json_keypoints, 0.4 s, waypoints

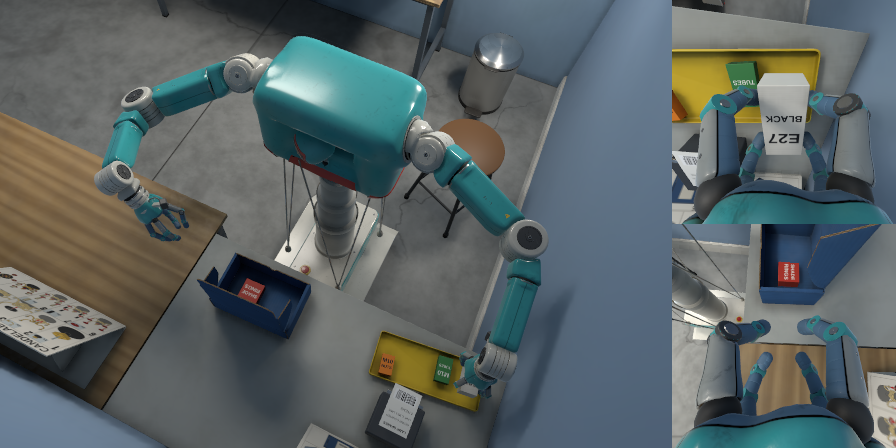R 472 -260 202, 2 64 -76, 77 -50 -40, 44, tips 0 -29 123, 28 0 123, 0 29 123, -29 0 123. L 443 612 99, -1 0 -100, -79 61 1, 60, tips 0 36 123, 37 0 123, 0 -37 123, -37 0 123. Base. Camera 806 362 1435, -40 -18 -90, -45 89 2
{"right": {"points": [469.5, -337.3, 293.9, 447.6, -244.0, 214.9, 496.9, -275.9, 189.5], "thumb": [0.0, -28.6, 123.1], "index": [28.3, 0.0, 123.3], "middle": [0.0, 28.8, 123.3], "ring": [-28.6, 0.0, 122.9]}, "left": {"points": [444.2, 612.3, 218.7, 411.1, 636.5, 99.0, 474.8, 587.6, 98.4], "thumb": [0.0, 36.5, 122.8], "index": [37.5, 0.0, 122.8], "middle": [0.0, -37.2, 122.7], "ring": [-36.8, 0.0, 122.6]}, "base": [0.0, 0.0, 0.000]}

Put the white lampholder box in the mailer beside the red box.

{"right": {"points": [469.9, -337.4, 294.0, 448.0, -244.1, 215.1, 497.1, -275.7, 189.8], "thumb": [0.0, -28.8, 123.2], "index": [28.7, 0.0, 123.4], "middle": [0.0, 28.7, 123.4], "ring": [-28.9, 0.0, 123.0]}, "left": {"points": [433.3, 510.1, 248.0, 405.6, 529.4, 128.3, 457.8, 490.0, 127.8], "thumb": [0.0, 28.3, 120.7], "index": [24.3, 0.0, 120.2], "middle": [0.0, -24.2, 120.1], "ring": [-24.7, 0.0, 120.1]}, "base": [0.2, 0.0, 0.000]}
